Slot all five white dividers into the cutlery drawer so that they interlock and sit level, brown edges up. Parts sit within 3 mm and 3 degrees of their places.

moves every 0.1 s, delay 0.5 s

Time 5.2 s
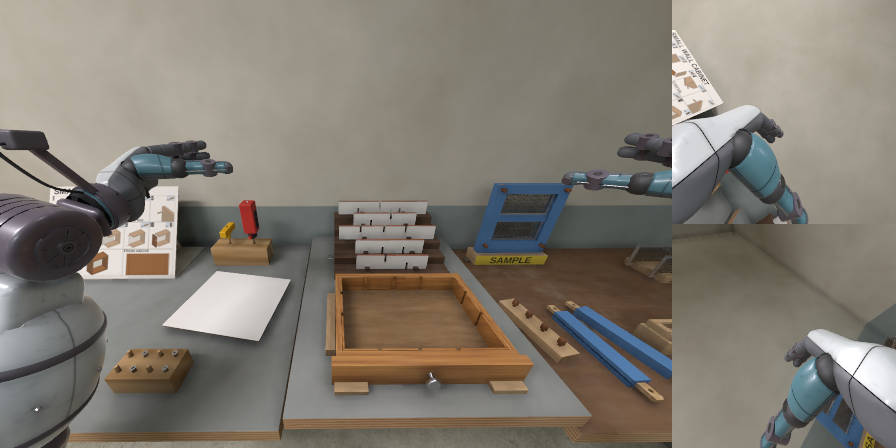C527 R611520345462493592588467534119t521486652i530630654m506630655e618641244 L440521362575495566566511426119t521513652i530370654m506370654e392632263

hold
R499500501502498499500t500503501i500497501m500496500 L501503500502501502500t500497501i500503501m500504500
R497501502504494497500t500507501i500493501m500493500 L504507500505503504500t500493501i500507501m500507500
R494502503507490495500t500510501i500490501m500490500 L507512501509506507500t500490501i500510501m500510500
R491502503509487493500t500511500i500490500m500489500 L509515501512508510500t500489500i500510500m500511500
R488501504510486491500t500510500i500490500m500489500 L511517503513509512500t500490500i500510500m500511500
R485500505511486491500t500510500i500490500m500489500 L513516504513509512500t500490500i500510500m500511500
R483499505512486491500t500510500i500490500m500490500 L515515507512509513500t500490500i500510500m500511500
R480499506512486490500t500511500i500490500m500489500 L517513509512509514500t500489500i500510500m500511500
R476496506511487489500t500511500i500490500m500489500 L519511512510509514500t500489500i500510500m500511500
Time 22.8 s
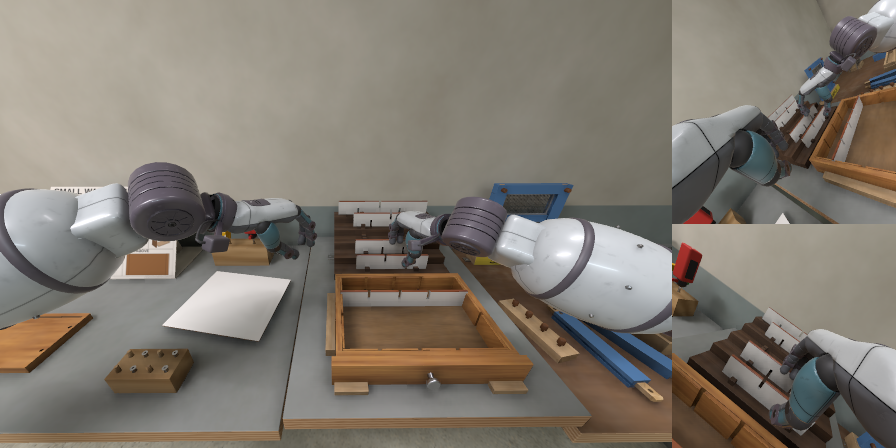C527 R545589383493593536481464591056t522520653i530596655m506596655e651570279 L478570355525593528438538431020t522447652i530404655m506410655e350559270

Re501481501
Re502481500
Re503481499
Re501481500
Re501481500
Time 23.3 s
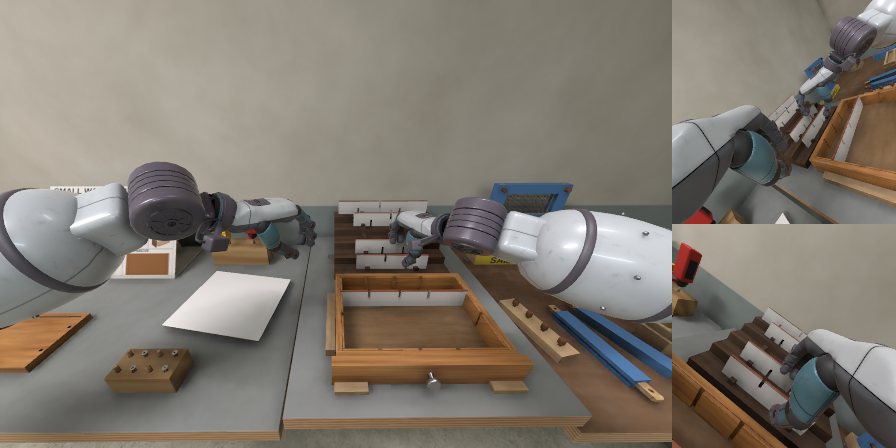C527 R545588383493593536481464591056t522520653i530596655m506596655e653559279 L478570355525593528438538431020t522447652i530404655m506410655e350559269

Re499483501
hold
hold
hold
hold
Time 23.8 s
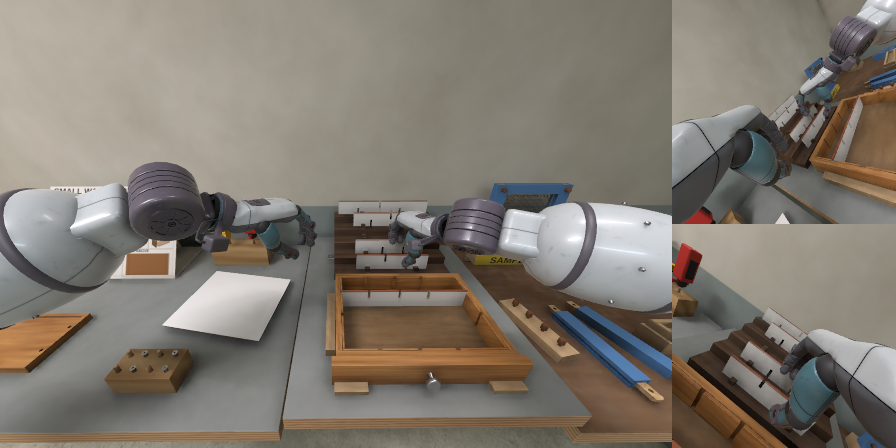C527 R545589383493593536481464591056t522520653i530596655m506596655e654550279 L478570355525593528438538431020t522447652i530404655m506410655e350559270

Rt500503500m500497499
Rt499520501m500494500
Rt498519501m500494500
Rt499520500
Rt502519498
hold
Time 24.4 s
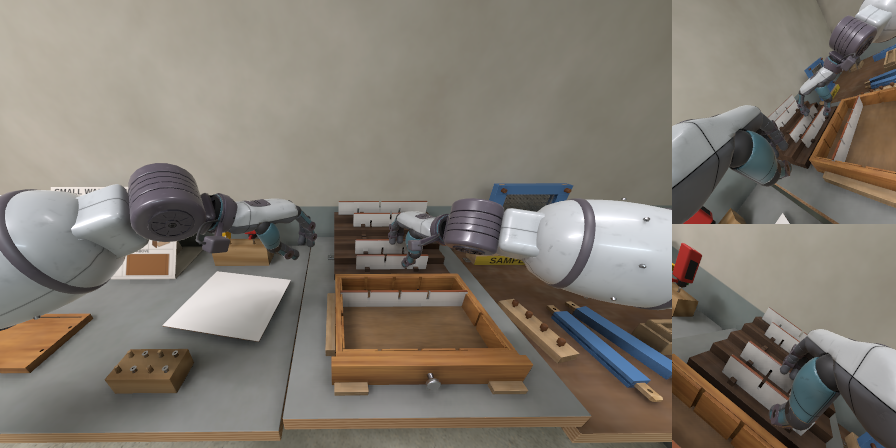C527 R545589383493593536481464591056t522520653i530596655m506596655e654546279 L478570355525593528438538431020t522447652i530404655m506410655e350559269

hold
hold
Rt500501499
hold
hold
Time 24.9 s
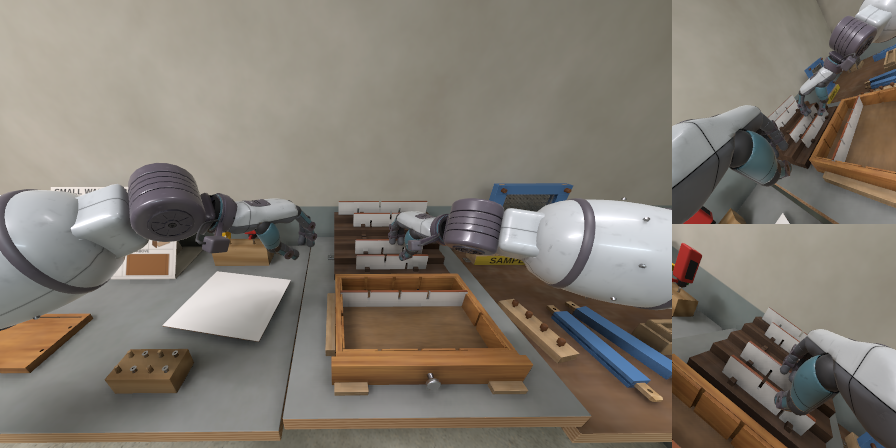C527 R545589383493593535481464591029t521544654i530596655m506590655e654546279 L478570355525593528438538431020t522447652i530404655m506410655e350559269

hold
R496510499500499500500
R493519499500498500500
R494523499
R498519500e498504502
R500517500
R500514500
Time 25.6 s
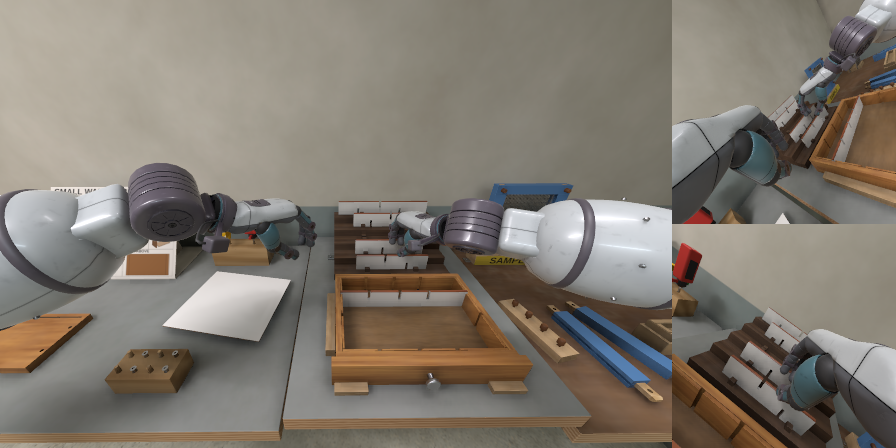C527 R545589383493593535481464591020t522553651i530596655m506590655e654546279 L478570355525593528438538431020t522447652i530404655m506410655e350559269

R500511499
hold
hold
hold
Rt504517493i500495501m500495501
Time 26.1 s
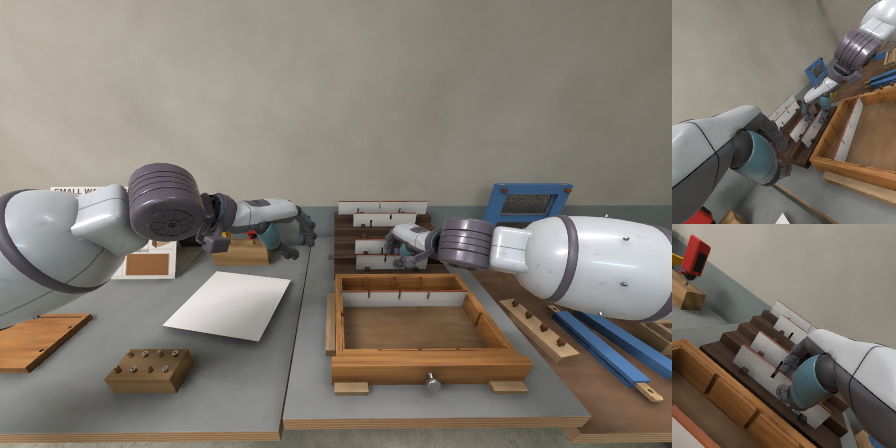C527 R543598383492593535479464591020t522553651i530596655m506590655e653549280 L478570355525593528438538431020t522447652i530404655m506410655e350559269

hold
Rt504516492i500494500m500494499
Rt502509494i500492499m500494499
Rt502510493i500492499m500492498
Rt502513491i501492499
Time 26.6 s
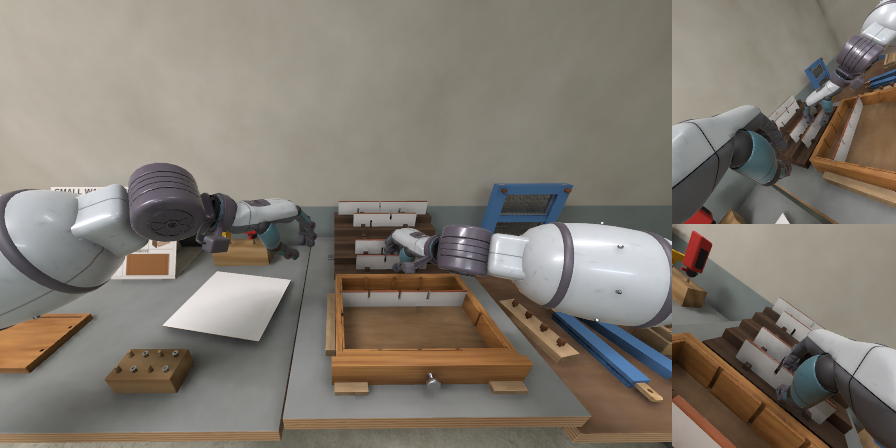C527 R543601383492593535479464591019t522553651i530596655m506590655e653550280 L478570355525593528438538431020t522447652i530404655m506410655e350559270

Rt503515490i501491499m500492497
Rt502514491m500491497
Rt501512493
Rt499511494
hold
